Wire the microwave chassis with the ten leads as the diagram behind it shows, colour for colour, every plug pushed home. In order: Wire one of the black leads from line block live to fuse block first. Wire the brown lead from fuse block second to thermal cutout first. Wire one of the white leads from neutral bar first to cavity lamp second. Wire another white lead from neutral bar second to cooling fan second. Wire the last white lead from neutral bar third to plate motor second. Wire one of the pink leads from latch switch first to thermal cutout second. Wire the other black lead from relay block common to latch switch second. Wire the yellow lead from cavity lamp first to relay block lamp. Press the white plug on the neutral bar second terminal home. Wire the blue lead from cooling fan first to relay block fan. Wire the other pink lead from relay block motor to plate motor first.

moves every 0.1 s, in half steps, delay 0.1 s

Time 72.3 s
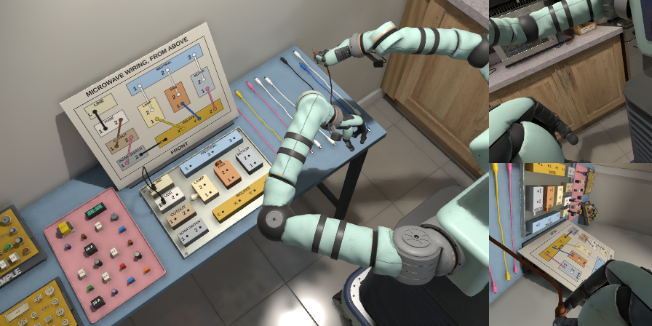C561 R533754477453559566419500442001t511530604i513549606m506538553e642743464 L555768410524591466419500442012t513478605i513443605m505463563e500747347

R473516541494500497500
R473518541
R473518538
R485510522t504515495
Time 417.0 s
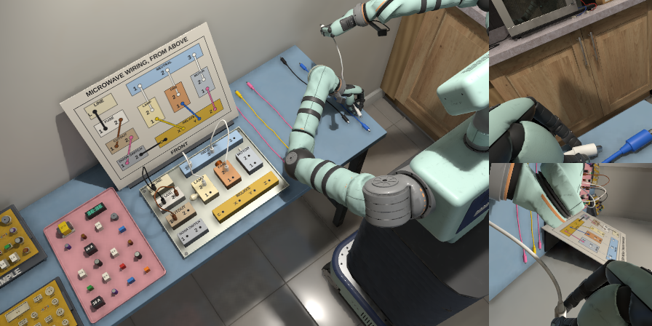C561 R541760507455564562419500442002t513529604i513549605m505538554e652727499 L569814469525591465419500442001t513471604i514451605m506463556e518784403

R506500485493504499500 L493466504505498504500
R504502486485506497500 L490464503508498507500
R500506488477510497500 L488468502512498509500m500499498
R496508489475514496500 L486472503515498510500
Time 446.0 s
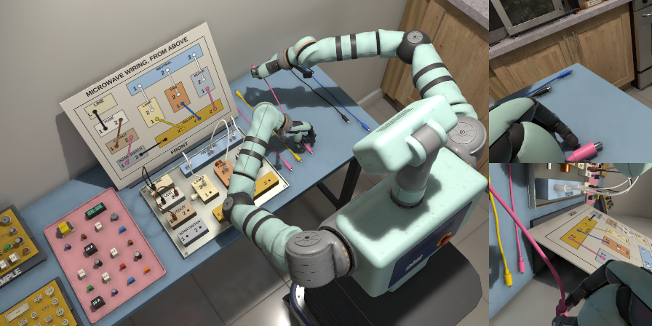C561 R488782489455564563419500442001t513531604i513550605m505538553e597739468 L526815437525590465418500443011t513478604i513444605m505463563e475786371

R533420449
R533428449
R529446454
R525464463
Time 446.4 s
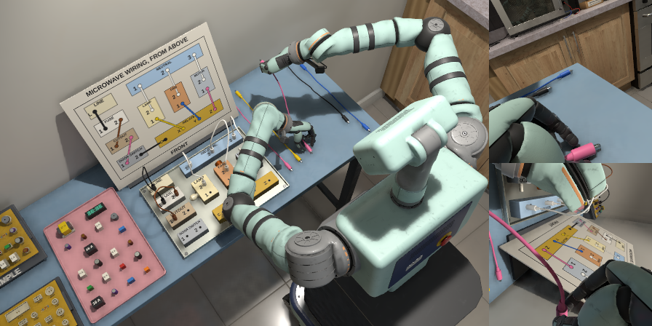C561 R496765479456564563418500442000t512531604i513550605m505538553e606728468 L526815437525590465418500443011t513478604i513444605m505463563e475786371

R513480479
R504492491
Rt501508497i501491497m500500499
Rt501504499i501495499
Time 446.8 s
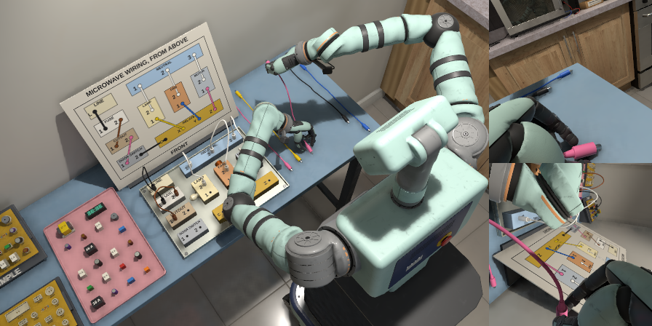C561 R499760475456564562419500442000t512531604i513550605m505538553e609726467 L526815437525590465418500443011t513478604i513444605m505463563e475786371

Rm500500501
L501494497
Rt501506498 L500494496
hold
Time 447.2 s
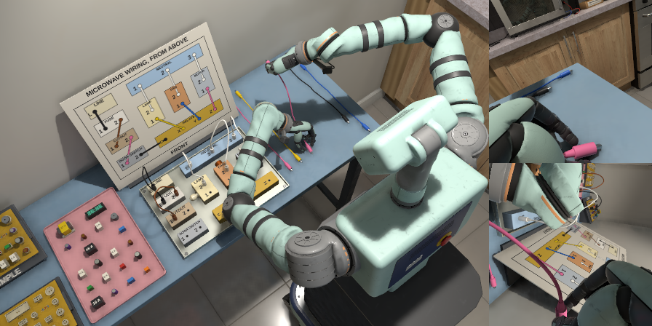C561 R499760475456564562419500442002t512530604i513550605m505538553e609726467 L526814437525591465418500443011t513478604i513444605m505463563e475785371

hold
hold
hold
hold
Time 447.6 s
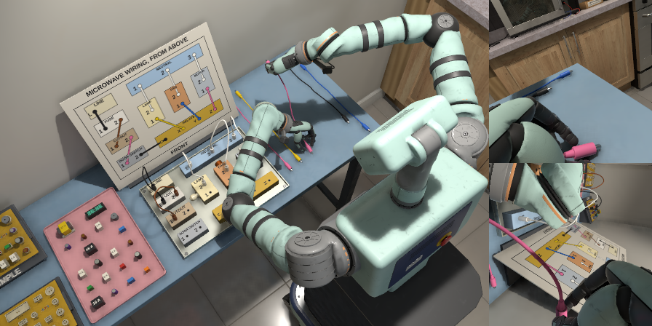C561 R499760475456564562419500442001t513530604i513551606m505538554e609726467 L526814436525591465418500443011t513478604i513444605m505463563e475785371

hold
Lt500499500i500501500
Lt500495500i501505500
hold
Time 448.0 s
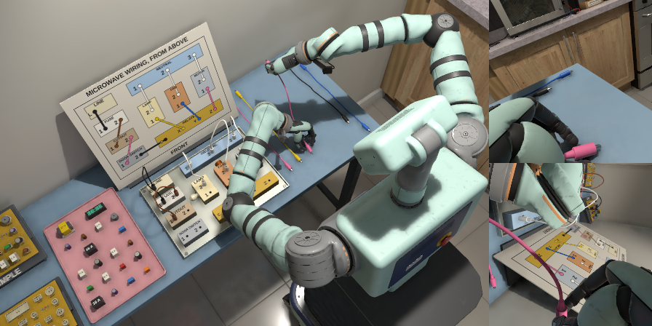C561 R499760475456564562419500442001t513530604i513551606m505538554e609726467 L526814436525591465418500443011t513477604i513444605m505463563e475785371

Lt500496500i501505500
Lt500496500i500505500
Lt500496500i500505500
Lt500498500i500502500
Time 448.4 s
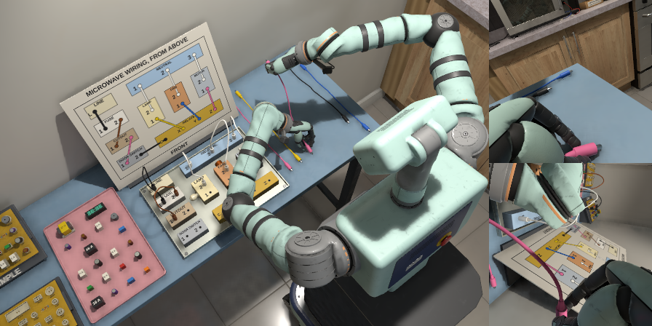C561 R499760475456564562419500442001t513530604i513551606m505538554e609726467 L526814436525591465418500443004t513473604i513450606m505463563e475785371

Lt500497499i501504499m500500499
Lt500493497i501508497m500500497
Lt501489496i502511495
Li502510496m500500497
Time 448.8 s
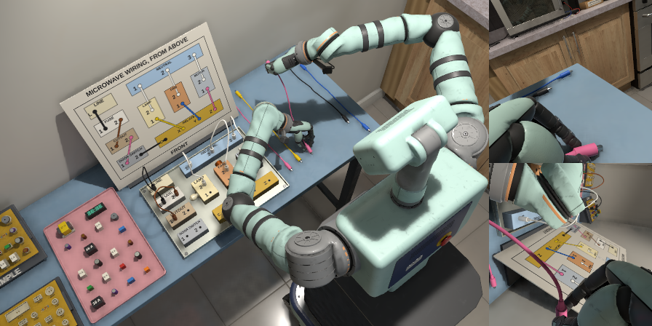C561 R499760475456564562419500442001t513530604i513551606m505538554e609726467 L526814436525591465418500443002t513472604i513451606m505463561e475785371

Lt501489497i502510497m500500497
hold
Lm500500497
hold
